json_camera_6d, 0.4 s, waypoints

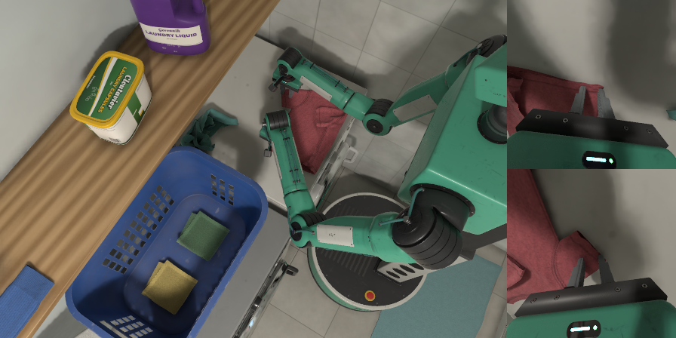R 134 -305 1607, 3 37 93, -86 -47 21, 26. L 82 -83 1520, 2 35 94, -86 -47 19, 23. Base. Camera 1403, -2 -36 -93
{"right": {"position": [0.134, -0.305, 1.607], "rotation": [-0.511, 0.806, -0.299, -0.859, -0.466, 0.213], "gripper": 0.026}, "left": {"position": [0.082, -0.083, 1.520], "rotation": [-0.504, 0.811, -0.298, -0.864, -0.466, 0.191], "gripper": 0.023}, "base": [0.000, 0.000, 0.000]}

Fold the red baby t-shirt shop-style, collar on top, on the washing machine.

{"right": {"position": [0.134, -0.303, 1.610], "rotation": [-0.523, 0.797, -0.302, -0.852, -0.476, 0.220], "gripper": 0.026}, "left": {"position": [0.082, -0.080, 1.523], "rotation": [-0.504, 0.809, -0.304, -0.864, -0.465, 0.193], "gripper": 0.023}, "base": [0.000, 0.001, 0.000]}
